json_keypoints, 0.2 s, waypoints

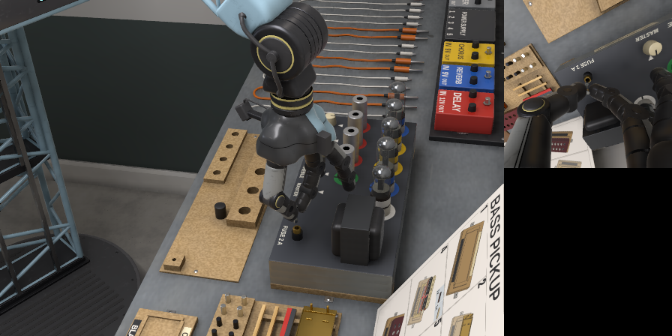R 846 142 119, 0 0 -100, -9 100 0, 1, tips 0 -14 175, 30 96 176, 0 11 178, -30 96 176. Camera 1507 -495 867, -62 52 -59, 68 73 -7
{"arm": {"points": [845.9, 142.5, 238.8, 846.8, 131.7, 118.8, 845.0, 152.9, 118.8], "thumb": [0.0, -13.8, 175.2], "index": [30.3, 95.5, 176.4], "middle": [0.0, 10.8, 177.8], "ring": [-30.3, 95.6, 176.3]}}

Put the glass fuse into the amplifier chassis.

{"arm": {"points": [846.0, 144.6, 235.6, 846.9, 134.4, 115.6, 845.2, 154.4, 115.6], "thumb": [0.0, -8.4, 173.1], "index": [30.3, 95.4, 176.4], "middle": [0.0, 0.1, 173.5], "ring": [-30.3, 95.5, 176.3]}}
